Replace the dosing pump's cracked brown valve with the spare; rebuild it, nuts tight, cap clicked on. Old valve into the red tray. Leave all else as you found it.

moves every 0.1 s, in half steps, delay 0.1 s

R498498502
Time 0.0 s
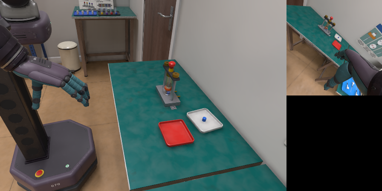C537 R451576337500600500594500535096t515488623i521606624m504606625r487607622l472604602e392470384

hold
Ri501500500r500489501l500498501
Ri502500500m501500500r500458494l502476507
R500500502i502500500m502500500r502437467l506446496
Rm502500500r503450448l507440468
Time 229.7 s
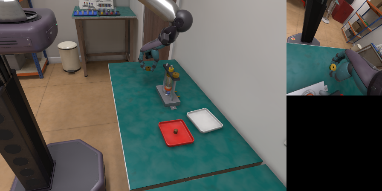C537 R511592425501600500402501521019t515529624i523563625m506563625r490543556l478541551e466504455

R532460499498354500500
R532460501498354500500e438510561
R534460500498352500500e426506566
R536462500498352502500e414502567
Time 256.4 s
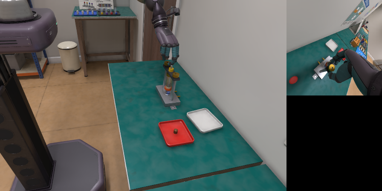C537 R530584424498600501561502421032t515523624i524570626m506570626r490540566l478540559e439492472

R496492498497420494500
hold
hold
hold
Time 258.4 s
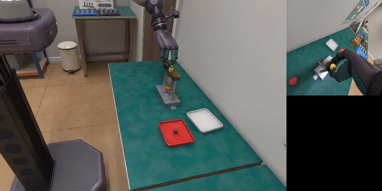C537 R530586424500600502534502406019t514528624i524562626m506562625r490540560l479540555e440501474

R498500498496654500500r500501497l500501498
R498500498498654500500
R498500496498654502500t504517495l500501498
R498500496500654502500r499501498l500501498
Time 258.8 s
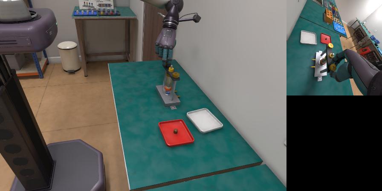C537 R530586424501600500463501407019t513529624i524562626m506563625r490541558l479541553e451510468

R498500496502654504500
R498500496502654502500
R498498496502654502500t504517495r500502499e587476386
R498498496502654502500e569454394
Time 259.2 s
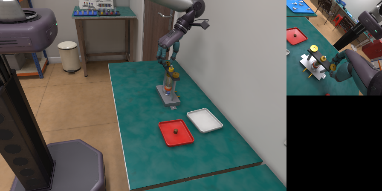C537 R530586424501600499404501474018t514529624i524562626m506562625r490542556l478542551e472511448

R498498496504656502500
R500498496504656502500
R500498496504656500500
R500498496502656500500
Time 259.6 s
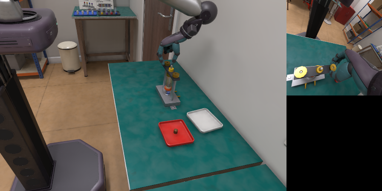C537 R530586424501600499415501553019t514529624i524562626m506562625r490543556l478542551e477502438

R498498496502656500500
R498498496502656500500
R498498496502656500500
R497498494502656500500
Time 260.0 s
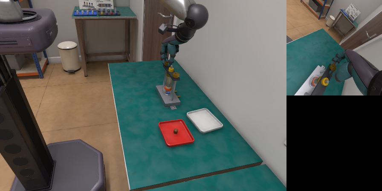C537 R530586424500600499482501598019t514529624i524562626m506563625r490543556l478542551e474491439

R497498494502656500500
R497498494502656500500
R497498494500656500500
R497498494500656500500e413452571
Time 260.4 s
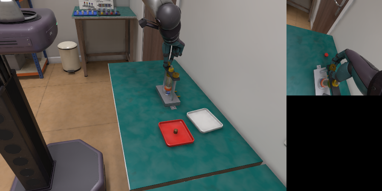C537 R530586424500600500560500580019t515528624i524562626m506562625r490543556l478542551e465481446

R495498494500656500500
R495498494500654498500t504516496i499492498m499494498
R496496496500622498500t502507498i499496499m500498499e432466539
R496496496498578498500t500499500i500501500m500501500
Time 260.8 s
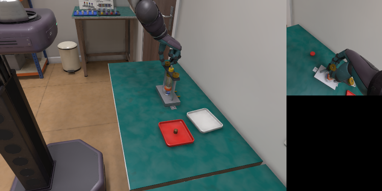C537 R530586424499600501599500513019t515528624i524562626m506562625r490543556l478542551e452474455

Rt500497500i500502500m501502500
Rt500496500i500504500m500504500
Rt500494500i499508499m500506500r500499502l500499502
Rt500498500i499507499r500498506l500499503
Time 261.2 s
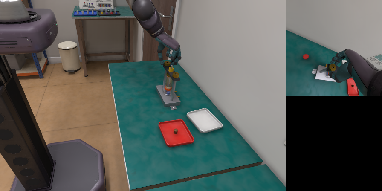C537 R530586424500600500600500497029t515524624i524567626m506567625r490543556l478541552e449473456

Ri500504500r500499504l501497504
Ri500500501r500497504l501499505
R498492498i500499500r500498504
R498482496500498500500l500500503
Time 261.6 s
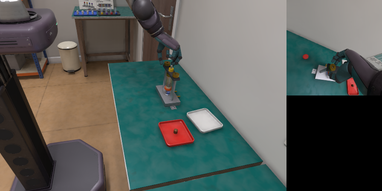C537 R530586424500600500600500496032t515523624i524571626m506570625r490539562l479539557e449473456

R498480496500468500500
R498486496500422500500r500500502l500500501
R500492496500382500500r500501501e563530465
R500496496502360500500r500501501l501500501e581536447
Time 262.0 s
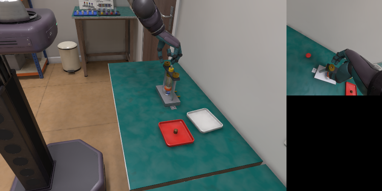C537 R530584424500600499598501518032t515523624i524570625m506570625r490539565l478539559e450472454

R500498496502352500500r500501501
R498498496502348500500
R496498496502346500500e583554431
R495498494502346502500
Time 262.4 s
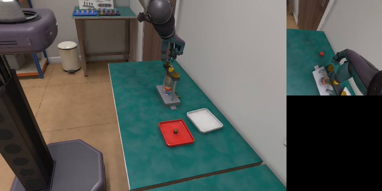C537 R530584424501600499548501588032t515523624i524570625m506570625r490540566l479539560e466479443

R495498494502346502500
R495500494502348502500
R495500494500348502500
R496500496500348502500
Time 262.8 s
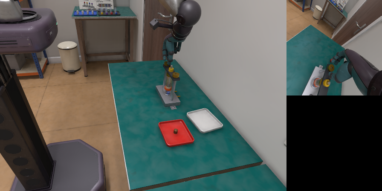C537 R530583424501600500478501597032t515523624i524570625m506570625r490540566l479539560e473487437

R498498496500348502500
R498498498498348502500
R498498498498348502500
R498498500498348502500
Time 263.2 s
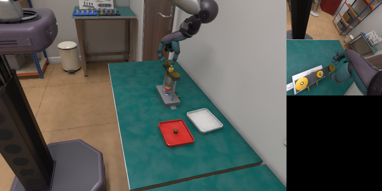C537 R530584424501600500409501540032t515523624i524570625m506570625r490540566l479539560e477499436

R498498500498348502500
R498498500498348502500
R500498500498348500500
R498498500498346500500
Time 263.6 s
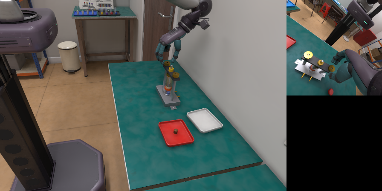C537 R530584424501600501408501461032t515523624i524570625m506570625r490540566l479539560e471503447

R498498500498346500500e392500618
R498498498498346500500e374516622
R498496498498346500500
R500494498498346498500e369502594
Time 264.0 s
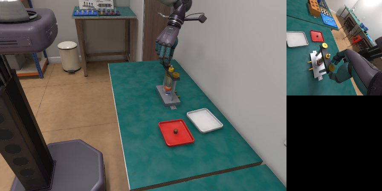C537 R530584424499600502466501406032t515523624i524570625m506570625r490540566l479539560e454503465

R500492496498346496500
R498494496498348496500
R498492496495380494500
R496494496495426494500
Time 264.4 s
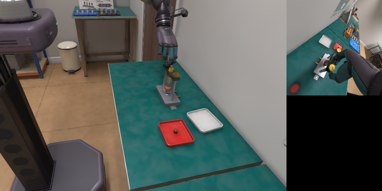C537 R530584424498600501544502410032t515523624i524570625m506570625r490540566l479539560e439495473

hold
hold
hold
hold
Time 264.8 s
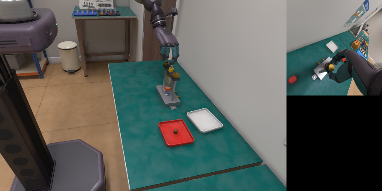C537 R530583424500600500557500418032t515523624i524570625m506570625r490540566l479539560e437492473

R500510496t500501500i500498500m500498500
R500520496t500504500i500496500m500495500
R500520496500502500500i500496500
R498512498500504500500t500504500i500495500m500495500
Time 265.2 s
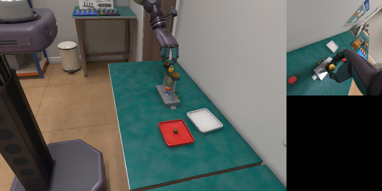C537 R530586424500600500557499418025t515526624i524567625m506566625r490540566l479539560e438493473

R498504498t500500501i500495500m500495500
R498500498500506500500t500498500i500495500m500495500
R498500498500506500500t500501500i500499500m500499500
R498500498502514500500t501509498i499497499m500497498r500500499l500500499
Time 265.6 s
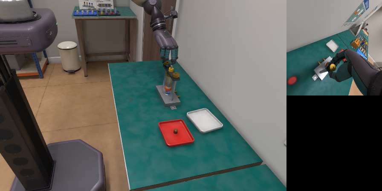C537 R530586424500600500555499416022t515526624i524563626m506563626r490540566l479539560e438494473

R498500498502546500500t502517496i499494498m500493497r500500497l500500497
R498500498502584500500t502520494i498491497m499491496
R500500498500612502500t502518495i498490497m499490496r500500497l501500497
R500500498500628502500t502519495i498489497m499489496r500500497l501501498
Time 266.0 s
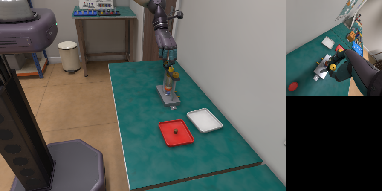C537 R530586424501600501523500403019t514529624i523563625m506563625r490540563l479539557e441503474

R498500496500634502500l501501498
R498500496500636500500t503519494r500500497l500500498
R498500496500636502500l500500498
R498500496500636502500m500490496r500501497l500500498
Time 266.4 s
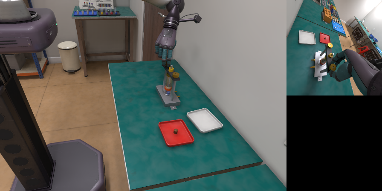C537 R530586424501600500453500412018t514529624i524563625m506562625r490540559l479540554e456510464

R498500496502636502500
R498500496502636502500l500501498
R498500496502638502500r499501498
R498500496502638502500e566474403
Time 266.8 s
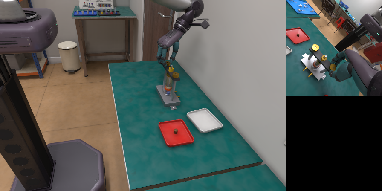C537 R530586424501600499406501466018t514529624i523562625m506562625r490541557l479541552e471511449

R500498496502638502500
R500498496502636500500i499491497r500502499l500501499
R500498496502626500500
R500498496502614500500
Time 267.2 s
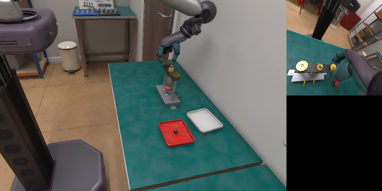C537 R530586424500600499404500529018t514528624i524562625m506562625r490543556l478542551e476507440

R500498496502604500500
R500498496502598500500
R498498496502596498500
R497498494502592498500
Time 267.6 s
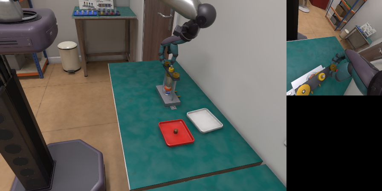C537 R530586424500600500439500579018t513529624i524562625m506562625r490543556l478542550e477499437

R497498494502568498500
hold
R500498496500518500500
Rt507520494
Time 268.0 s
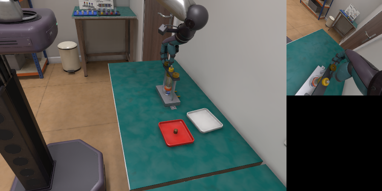C537 R530586424500600500464500593018t511529624i524562625m506563626r490543556l478542550e476495438

hold
hold
R498500496500538498500
R498498496500568498500
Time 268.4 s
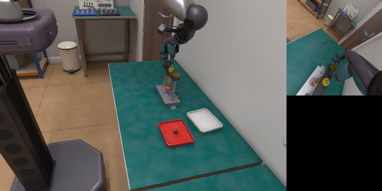C537 R530586424500600500465500594018t512529624i524562625m506563626r490543556l478542550e475495438

R497498494500568500500
R497498494500546500500
Rt509519494
R500498496
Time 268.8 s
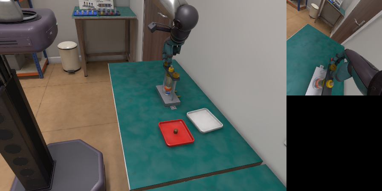C537 R530586424500600500496500600018t511529624i524562625m506564626r490543556l478542550e473490440

hold
hold
R498498496500538500500
R498498496500568500500t510519494i497490496m500488495e474474525
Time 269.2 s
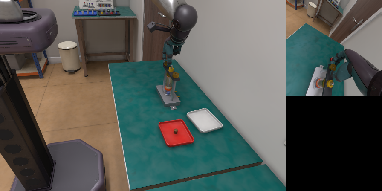C537 R530586424500600500501500600018t512530624i525563625m506563626r490543556l478542550e473490440

R498498496500568500500
R496498496
Rt511519494
hold
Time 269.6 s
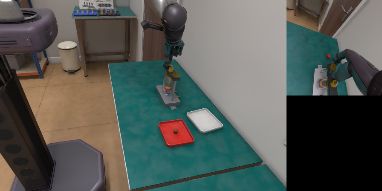C537 R530586424500600500528500596018t515529624i524562625m507563626r490543556l478542550e470487443

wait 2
Rt503510498i499495499m499494498
Rt499500500i500500501m500499500
Rt500498500i500502500m500502500
R500498496500502500500t500496500i500504500m500504500
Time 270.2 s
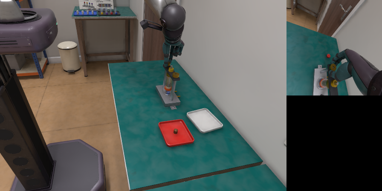C537 R530586424500600500529500596022t515528624i524564626m506565626r490543556l478542550e469486443

Rt501493500i500507499m500508499r500499502l500499501
Rt500495500i500507500m500507499r500496504l501498505
Ri500504500m500504499r500499505l500499504
Rm500500499r500499503l501498504
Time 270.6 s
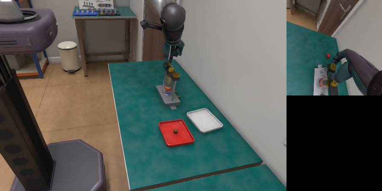C537 R530586424500600500530500595035t516522624i524572625m506573625r490540559l478540554e469486443

R498488498m500499500r500501505l500499504
R498466498500502498500l501499504
R501446506500510498500t499496500i500504500m500503501
R504434520500524500500r500500502
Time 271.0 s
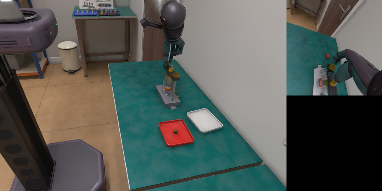C537 R530583424500600500532500595036t515521624i524572625m506572625r490541564l479539559e468484444

R510448537500538500500m500503500l500500501
R516478555500546500500t500499500r500499501
R519510564500548500500r500499501
R519536566500550500500e465520552
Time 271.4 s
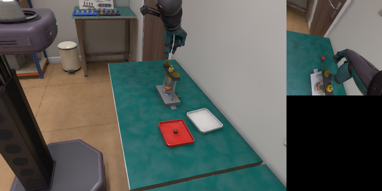C537 R532577430500600500548500588042t515518624i524575625m506575625r490541566l479539560e463479447

R519550564500550500500
R516558559500550500500
R516564555500550498500
R515568551500550498500
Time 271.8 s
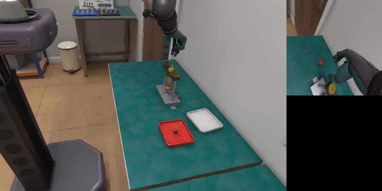C537 R535586441499600500572501569042t515518624i524575625m506575625r490540566l479539560e457484456

R513572547500550498500
R511574543500550498500
R510578537500550498500e482554536
R509580531500550498500e485556532
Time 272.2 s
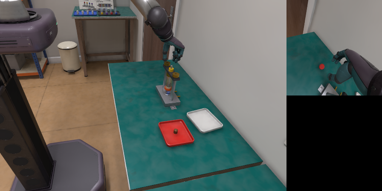C537 R538598448500600500588500547042t515518624i524575625m506575625r490540566l479539560e454490462

R506580523500546498500e491556525
R503576514500538500500e496556519
R501560506500528500500e499546512
R498538502e499532508
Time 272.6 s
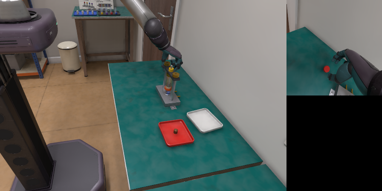C537 R539610452499600500596501526042t515518624i524575625m506575625r490540566l479539560e453499465

R498518500e497518506
Re500508502
hold
hold
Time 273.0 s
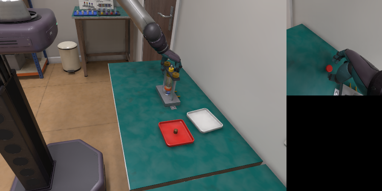C537 R538612452500600500597501523042t515518624i524575625m506575625r490540566l479539560e453501466

hold
R498510500
R498520500
R498530502
R498530500t500505500i500495500m500495500
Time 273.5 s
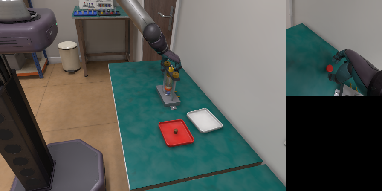C537 R538614452500600500597500523042t515518624i524575625m506575625r490540566l479539560e453503466

R498524498
R498514498502500498500t500505500i500495500m500495500
Rt500504500i500495500m500495500
Rt500504500i500495500m500495500
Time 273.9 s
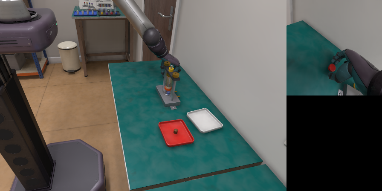C537 R538618452500600500597500523032t515523624i524571625m506570625r490540566l479539560e453505466

Rt500504500i500495500m500495500
Rt500504500i500495500m500495500
Rt500504500i500495500m500495500
Rt500504499i499498499m500498499
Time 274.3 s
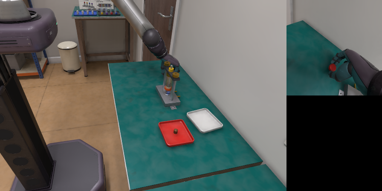C537 R538618452500600500597500523023t515527625i524565625m506565626r490540566l479539560e453506467

R498492498t501515496i499494498m500494497r500500498l500500498
R498488498t502525491i498490496m499490495r500500497l501500497
R498478498t503527490i498488496m499488495r500500497
R498474496i498486496m499487495r500500497l501501497
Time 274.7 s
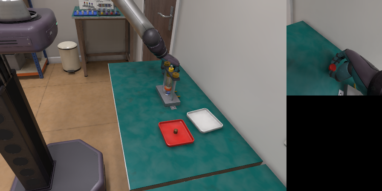C537 R538617453500600500597499523020t515529624i524564625m506564625r490540564l479539557e453505467

R498478496t502525491r500500497
Rr500500497l500500498
Rm500487494r500500497l500500498
hold
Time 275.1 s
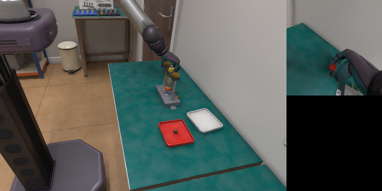C537 R538614452500600500597499523019t515529624i524564626m505563625r490540560l479540555e453502466

R500498498r500501497l500501498
hold
R500494498
R498474496r499501499l500501499
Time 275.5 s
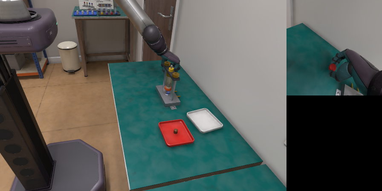C537 R538614452500600500597500523019t515529624i524563625m506563625r490541557l479541552e453502466

R497448492e493456495
R496416482e489428489
R495392468r500501499e488406479
R493378450e489398471
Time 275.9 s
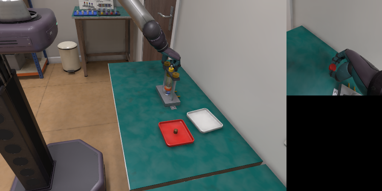C537 R538608452501600500597499523019t515529624i524563625m506563625r490542557l478541552e452497466

R489374433e488394463
R487380415e492402459
R484390401e495412454
R482402387e501424450
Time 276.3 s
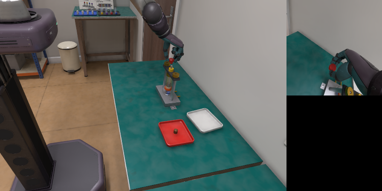C537 R537587441501600500597499524019t515529624i524563625m506563625r490542556l478541551e449477459

R481414379e507436449
R481430377e515450448
R482450381e521464452
R484478405e526486463
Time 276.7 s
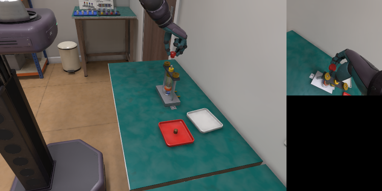C537 R534574423501600500597499523019t515529624i524563625m506563625r490542556l478541551e451468451

R489500431
R494508460
hold
hold
